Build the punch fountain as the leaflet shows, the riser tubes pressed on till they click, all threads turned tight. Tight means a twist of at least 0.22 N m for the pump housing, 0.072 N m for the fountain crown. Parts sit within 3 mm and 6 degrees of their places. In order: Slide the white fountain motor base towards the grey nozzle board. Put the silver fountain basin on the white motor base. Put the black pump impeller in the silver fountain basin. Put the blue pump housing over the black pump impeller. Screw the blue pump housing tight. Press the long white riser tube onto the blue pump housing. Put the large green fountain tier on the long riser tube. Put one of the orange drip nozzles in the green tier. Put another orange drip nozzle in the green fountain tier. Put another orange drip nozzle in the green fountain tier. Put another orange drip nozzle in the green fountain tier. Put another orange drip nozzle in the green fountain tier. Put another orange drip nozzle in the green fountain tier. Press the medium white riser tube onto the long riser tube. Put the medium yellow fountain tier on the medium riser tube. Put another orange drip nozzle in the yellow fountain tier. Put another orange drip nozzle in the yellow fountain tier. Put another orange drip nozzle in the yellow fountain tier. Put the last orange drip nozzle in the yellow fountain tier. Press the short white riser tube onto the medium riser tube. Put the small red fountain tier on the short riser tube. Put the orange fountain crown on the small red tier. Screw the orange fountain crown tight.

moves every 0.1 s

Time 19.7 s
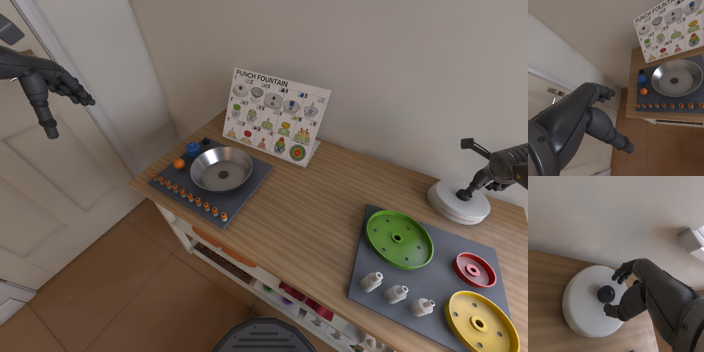C548 R671635359500600500585500552050t515514624i524579625m506579625r490540566l479539560e630564272 L406558347500600500500500400096t515512623i521394624m504394625r487393622l472396602e376563273 E500546

R499502499500510500500
R499502499500510500500
R499502499500509500500
R499501499500506499500
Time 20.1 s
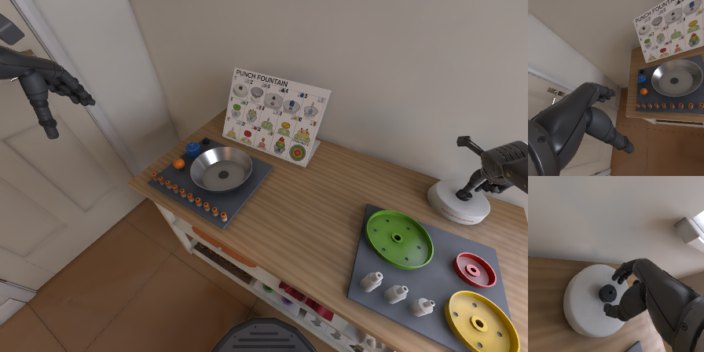C548 R671636359500600500591500540050t515514624i524579625m506579625r490540566l479539560e628565275 L406558347500600500500500400096t515512623i521394624m504394625r487393622l472396602e376563273 E500546

R500500499500503499500
R499503499500501500500
R499507499
R499509499
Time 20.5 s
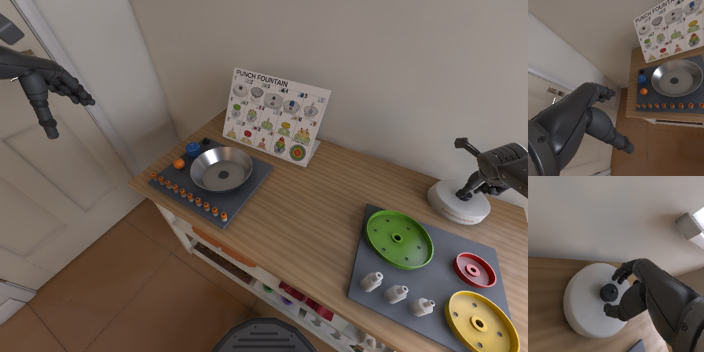C548 R671639359500600500592500539050t515514624i524579625m506579625r490540566l479539560e628566276 L406558347500600500500500400096t515512623i521394624m504394625r487393622l472396602e376563273 E500546

R499509500t500503500i500498500m500498500
R500506499t500506500i500495500m500495500
R500503499
Rt500504500i500495500m500495500
